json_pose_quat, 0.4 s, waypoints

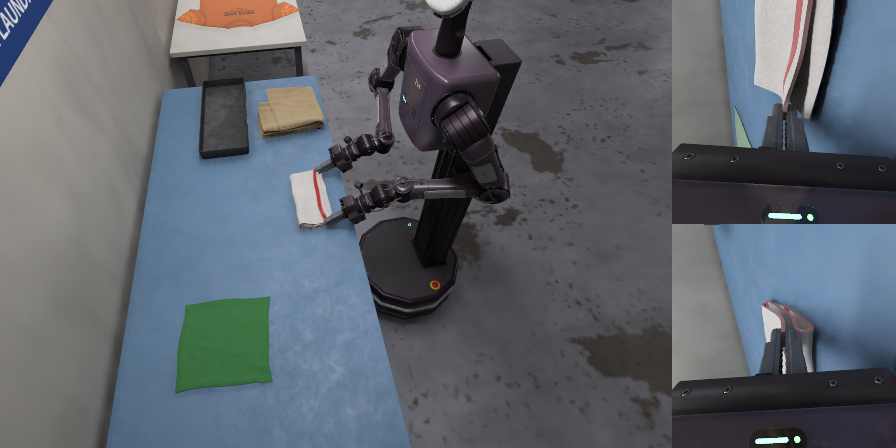R 409 -128 35, 89 -2 -46, -46 1 -89, 3. L 424 127 31, 89 -3 -46, -46 2 -89, 3. Base. Camera 576 941 1105, -13 -59 -80, -98 21 0
{"right": {"position": [0.409, -0.128, 0.035], "rotation": [0.362, -0.596, 0.613, -0.372], "gripper": 0.003}, "left": {"position": [0.424, 0.127, 0.031], "rotation": [0.364, -0.593, 0.613, -0.374], "gripper": 0.003}, "base": [0.000, 0.000, 0.000]}

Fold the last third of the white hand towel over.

{"right": {"position": [0.411, -0.127, 0.040], "gripper": 0.006}, "left": {"position": [0.426, 0.127, 0.036], "rotation": [0.364, -0.593, 0.613, -0.375], "gripper": 0.000}}
